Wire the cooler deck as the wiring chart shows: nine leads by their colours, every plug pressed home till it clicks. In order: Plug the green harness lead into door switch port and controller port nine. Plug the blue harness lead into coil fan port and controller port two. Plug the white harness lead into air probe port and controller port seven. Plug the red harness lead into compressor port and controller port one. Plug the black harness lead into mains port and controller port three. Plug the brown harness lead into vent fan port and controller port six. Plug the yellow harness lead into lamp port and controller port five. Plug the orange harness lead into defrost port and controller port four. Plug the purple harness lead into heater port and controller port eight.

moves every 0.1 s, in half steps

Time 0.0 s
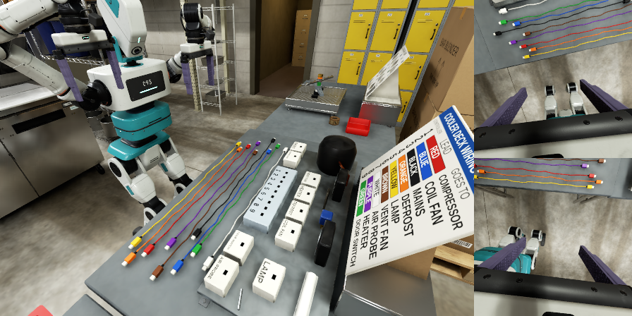C534 R390554433500600500445500416128e320514437 L462570489501600500445501416128e462522562

hold
B504500498
B514500493
B527500486
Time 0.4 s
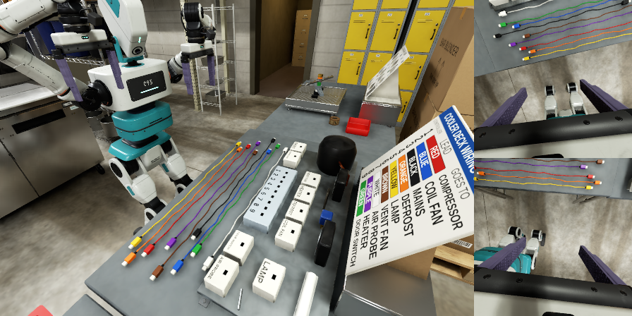C534 R390554432500600500445500417128e321514436 L463570488501600500444501417128e464522560

B539499480
B549499475
B557498471
B561498468
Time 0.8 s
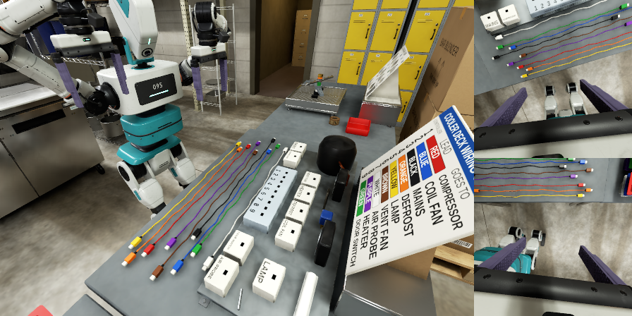C534 R400554416500600500438500422128e330514428 L478570465501600500437501422128e481522541

B562498468
R498500499 B560499469
B554499472
B546499476
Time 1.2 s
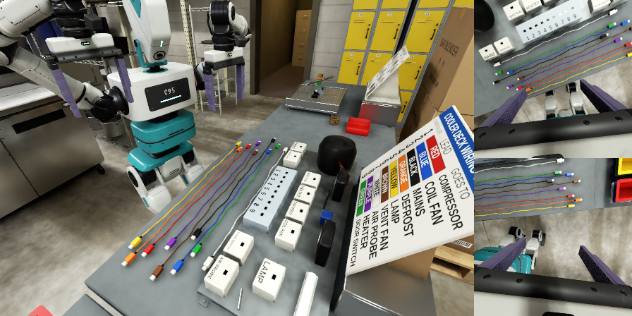C534 R410554398500600500431500428128e340514416 L491570440501600501431501428128e502522515

L497498501 B535499481
R499500502 B523499488
L498498504 B509500495
R498498504
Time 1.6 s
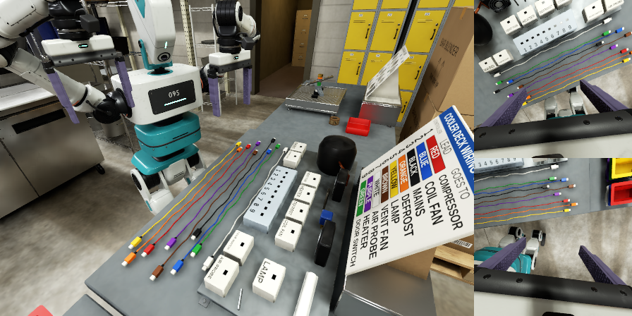C534 R412555392500600501429500430128e345514411 L495570431501600501428501430128e510522503

hold
hold
hold
hold
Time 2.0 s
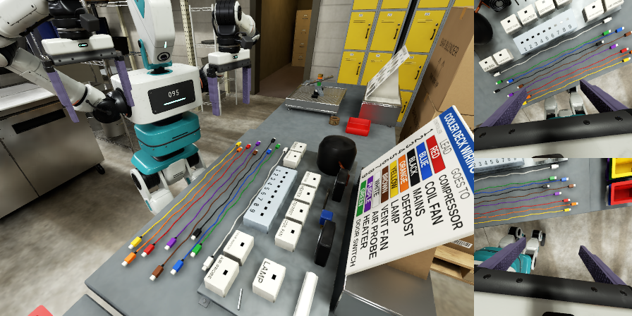C534 R412554393500600500429500430128e344514412 L495570432501600500429501430128e510522503

hold
hold
R500492500e500492500 L500492500e500492500
R500476500e500476500 L500476500e500476500
R500460500e500462500 L500460500e500462500
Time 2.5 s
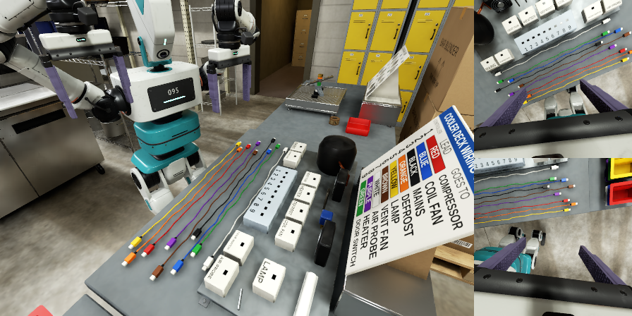C534 R412552392500600500429500430128e345512411 L495567432501600500429501430128e510519503

R500452500e502456501 L500450500e498456499
R500450500e504454502 L500450500e496456498
R500452500e502456501 L500454500e498456499
R500458500e500458500 L500460500e500458500
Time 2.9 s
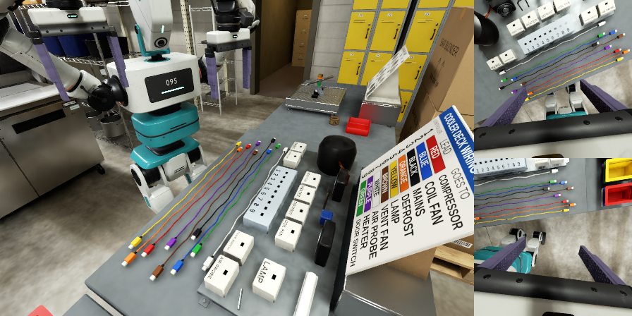C534 R412540392500600500429500430128e345502412 L495556432501600500428501430128e509510503

R500470500e496462498 L500470500e504462502
R500486500e495476497 L500486500e504476502
hold
L500500500
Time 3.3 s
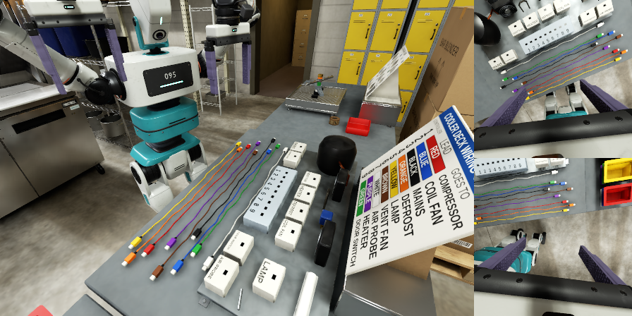C534 R412537392500600500429500430128e344497411 L495553432501600500429501430128e510504503

hold
hold
hold
L498500499
L494502499499500502500
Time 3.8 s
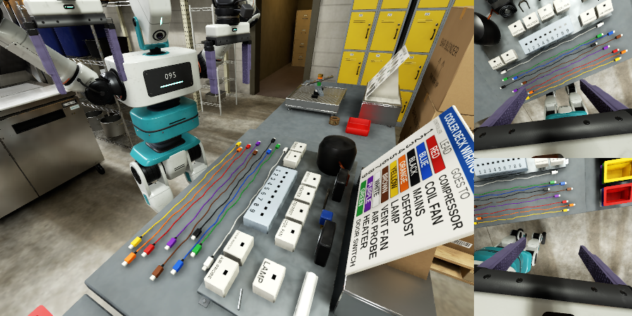C534 R412537392500600500429500430128e344497411 L494553432501600500429501430128e510504503

L488504498499500506500
L479506496499498511500e503500504
L471508496499498515500e502498505
L462508496497496519500e503500506
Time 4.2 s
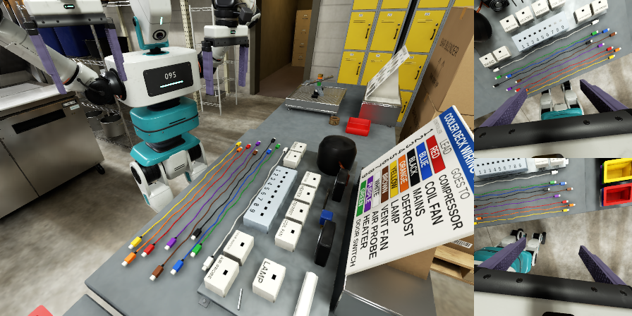C534 R412537392500600500429500430128e344496411 L490554432493600499429495429128e510504504

L455508495497496523500e505502507
L449506494498494526500e505502507
L443504493498492530500e507502508
L434500493498490535500e508502511
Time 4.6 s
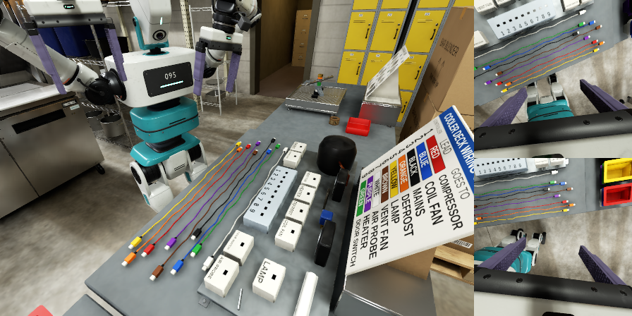C534 R412537392500600500429500430128e344497411 L479556430475597497435480427128e511505505

L430494491499486538500e510502512
L427488489499482540500e510504512
L425482488501480546500e511504513
L427474485502476548500e511504514
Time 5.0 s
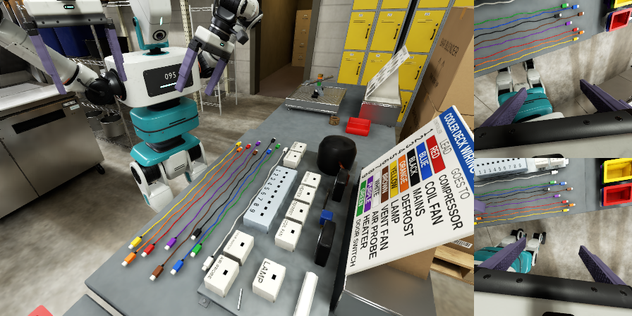C534 R412537392500600500429500430128e344497411 L463554428448585491454463419128e513505507

L431462477505472552500e511504513
L436454471508466554500e511506513
L447448463513462557500e513506514
L460442455519456559500e511506513
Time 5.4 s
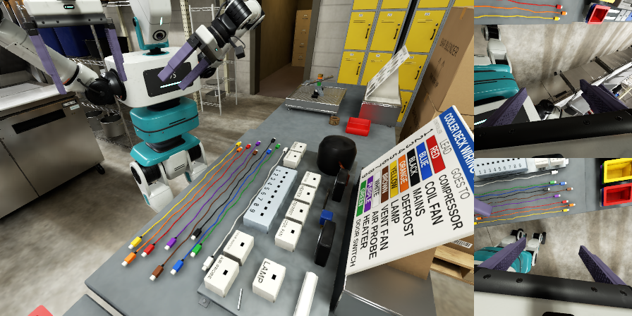C534 R412537392500600500429500430128e344497411 L449544422422559479492457410128e515506510

L477440445524450562500e511506514
L494444434529444565500e511506513
L513450423537440567500e511506510
L537464416547436570500e510508507
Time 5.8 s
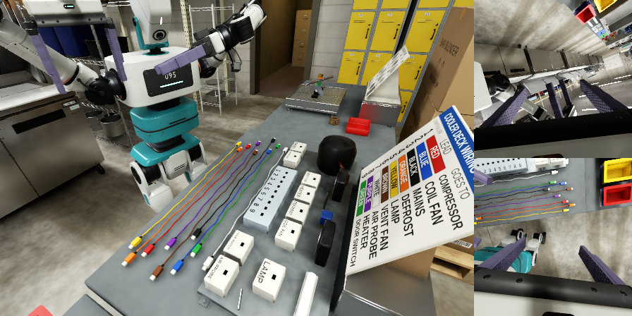C534 R412537393500600500429500430128e344497411 L447532408415527454544488411128e517507513

L560484411556432574500e508508506
L578510410565428579500e507508504
L596542415572426583500e507508499
L612578428576422584500e508508497
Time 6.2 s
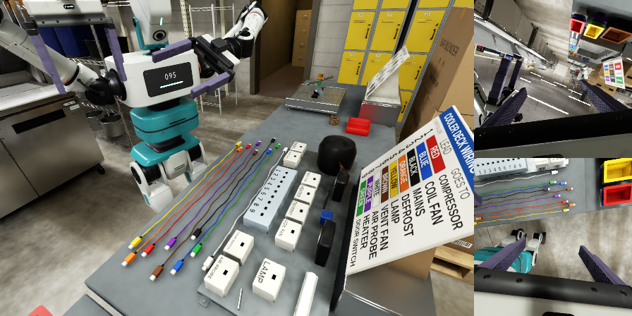C534 R412537393500600500429500430128e345497412 L463534389438514422569558456128e518508513

L622612448577418581500
L623638476577418574500
L621654506572420565500e507516495
L614658532567424553500e508516493
